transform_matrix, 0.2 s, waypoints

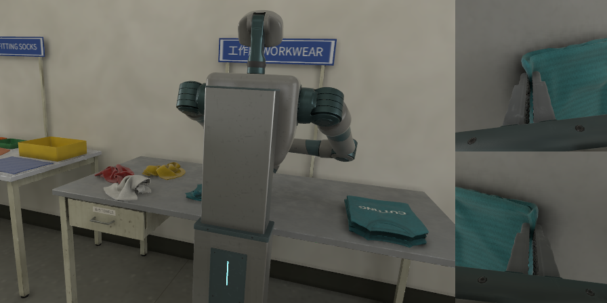R 560 66 839, 0 37 -93, 0 -93 -37, 7. L 351 67 839, 0 37 -93, 0 93 37, 6. Base. Camera -1017 -223 1375, 94 27 -22, 29 -96 5
right matrix: 1.000 0.000 -0.003 0.560 0.002 -0.929 0.371 0.066 -0.003 -0.371 -0.929 0.839; gripper: 0.007
left matrix: -1.000 -0.001 -0.002 0.351 -0.001 0.930 0.368 0.067 0.001 0.368 -0.930 0.839; gripper: 0.006
base: 0.000 0.000 0.000

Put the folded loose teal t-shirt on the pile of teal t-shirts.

right matrix: 1.000 0.000 -0.004 0.561 0.001 -0.935 0.355 0.070 -0.004 -0.355 -0.935 0.855; gripper: 0.004
left matrix: -1.000 0.000 -0.002 0.350 -0.001 0.936 0.351 0.070 0.002 0.351 -0.936 0.855; gripper: 0.004
